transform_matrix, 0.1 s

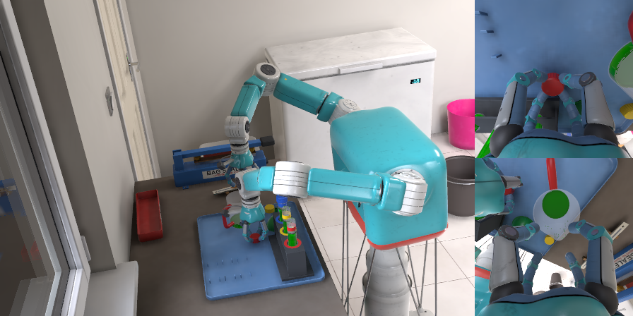R 453 -151 157, 0 0 -100, -20 -98 0, 62, tips 0 -37 123, 38 0 123, 0 38 123, -38 0 123. L 451 -13 31, 0 1 -100, 71 -71 0, 28, tips 0 19 122, 22 0 122, 0 -22 122, -19 0 122. Base. Camera 594 1506 1134, -7 -88 -47, -98 14 -11
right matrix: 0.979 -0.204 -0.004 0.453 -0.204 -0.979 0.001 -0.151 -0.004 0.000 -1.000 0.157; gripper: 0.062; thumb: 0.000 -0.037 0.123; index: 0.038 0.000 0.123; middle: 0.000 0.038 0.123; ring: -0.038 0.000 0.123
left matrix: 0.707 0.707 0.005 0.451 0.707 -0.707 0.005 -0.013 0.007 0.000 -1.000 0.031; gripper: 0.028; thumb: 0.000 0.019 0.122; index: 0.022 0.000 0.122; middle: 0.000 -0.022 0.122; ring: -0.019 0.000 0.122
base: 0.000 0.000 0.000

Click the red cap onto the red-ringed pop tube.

right matrix: 0.996 -0.092 0.000 0.447 -0.092 -0.996 -0.011 -0.158 0.001 0.011 -1.000 0.161; gripper: 0.055; thumb: 0.000 -0.034 0.122; index: 0.034 0.000 0.122; middle: 0.000 0.034 0.123; ring: -0.034 0.000 0.122
left matrix: 0.707 0.707 0.005 0.451 0.707 -0.707 -0.014 -0.002 -0.007 0.014 -1.000 0.056; gripper: 0.013; thumb: 0.000 -0.004 0.106; index: -0.015 0.000 0.097; middle: 0.000 0.012 0.099; ring: 0.014 0.000 0.099
